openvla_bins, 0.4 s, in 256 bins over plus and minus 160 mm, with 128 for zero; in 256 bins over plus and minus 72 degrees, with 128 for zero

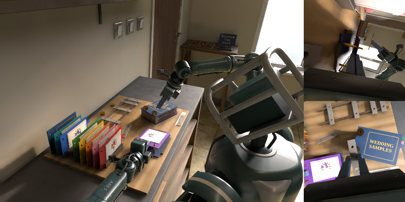R 40 17 1047, -43 72 55, 36 -43 83, 21. L -21 173 892, 31 -23 92, 12 -95 -28, 1. Base. Camera 625, 4 -88 -47

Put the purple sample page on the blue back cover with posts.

125 126 111 128 128 128 0 128 128 128 128 128 128 92 128 128 128
